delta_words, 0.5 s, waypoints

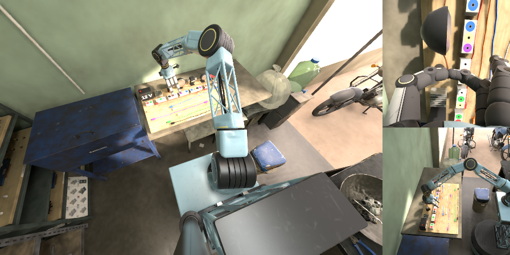R -161 743 874, 16 98 7, 38 1 -92, 0, tips 0 -7 158, 30 101 174, 0 12 160, -30 102 173. Camera 848, 0 86 51, 100 0 0

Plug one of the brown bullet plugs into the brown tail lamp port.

R left 30 up 16 near 94 tipnear 5 ccw 2 tipleft 2t500505497i500497501m500493496r500493503
